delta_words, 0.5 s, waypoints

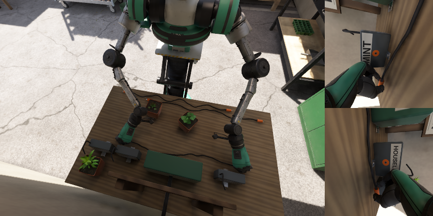R -268 812 268, -74 68 2, -1 2 -100, 4, tips 15 32 124, 16 59 126, 7 45 63, -10 41 57, -22 41 51. L 387 810 113, 64 71 -29, 35 7 93, 3, tips 14 -34 125, 16 -60 126, 6 -45 63, -10 -42 56, -22 -42 51. Base. Camera 837, -3 86 50, 100 3 0

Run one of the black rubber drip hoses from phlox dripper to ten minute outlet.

R left 5 up 42 away 12 tipaway 7 ccw 7 tipright 4 close 4t502510497i502491497m500500500r499501499l500500500 L left 64 up 53 away 30 tipaway 13 cw 13 tipright 1 close 3t503483495i502516495m500500500r500499499l501501500 B500501501
